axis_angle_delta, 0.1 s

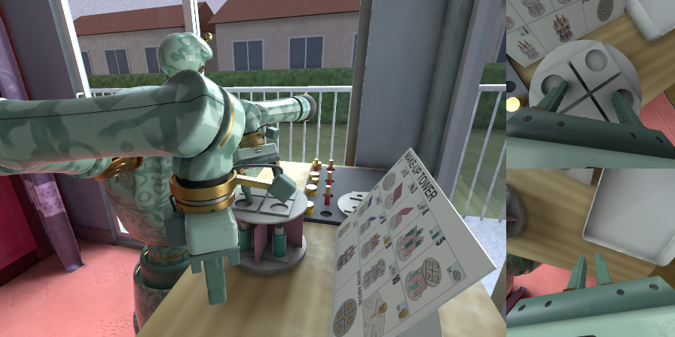R 532 -399 212, 0 0 -100, 68 -73 0, 17. L 439 -59 161, 41 -29 -87, -57 -82 0, 82. Base. Camera 702 -601 469, -44 82 -37, 88 47 -4

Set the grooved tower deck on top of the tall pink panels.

right position: 0.0 0.0 0.0
left position: 0.0 0.0 -0.3; rotation: 0.02 0.08 -1.00 0.5; gripper: 7.6
base: 0.0 0.0 0.0
